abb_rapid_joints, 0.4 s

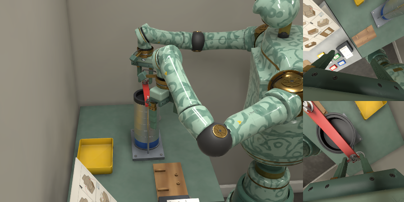R joints 78 24 -58 77 123 -141 22, 557 -169 297, 0 0 -100, 98 -22 0, 38. L joints 85 46 -58 110 157 -155 94, 435 233 377, 0 0 -100, -55 -83 0, 110. Torso joints 370. Base. Camera 362 1235 1043, 10 -85 -52, -99 -12 1
T_ROB_R: MoveAbsJ [78.4,23.5,-57.7,76.7,122.6,-141.4,22.5], vmax, fine, tool0;
T_ROB_R: g_MoveTo 37.6;
T_ROB_L: MoveAbsJ [85.0,46.1,-58.2,110.0,157.0,-154.6,94.4], vmax, fine, tool0;
T_ROB_L: g_MoveTo 110.0;
Set_torso [369.5];
Set_base [0.0,0.0,0.0];

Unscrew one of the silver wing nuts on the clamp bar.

T_ROB_R: MoveAbsJ [77.0,23.0,-55.5,77.2,122.0,-143.3,-5.6], vmax, fine, tool0;
T_ROB_R: g_MoveTo 52.5;
T_ROB_L: MoveAbsJ [84.7,46.1,-58.0,110.1,156.8,-154.6,94.4], vmax, fine, tool0;
Set_torso [370.6];
Set_base [-0.1,-0.2,0.0];
